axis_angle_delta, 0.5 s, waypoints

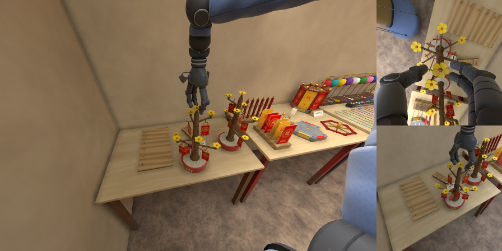R 653 -175 437, 0 0 -100, 97 25 0, 50, tips 0 -38 177, 15 34 178, -15 35 178. Base. Head -12 37. Camera 141 -23 727, 78 -16 -60, -21 -98 0

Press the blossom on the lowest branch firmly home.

position: 0.0 0.0 5.1; rotation: -0.90 0.29 0.33 0.1; gripper: 8.0; thumb: 0.0 -1.4 0.0; index: 0.0 1.7 0.0; middle: 0.0 1.6 0.0
base: 0.0 0.0 0.0
head: 0.1 0.0
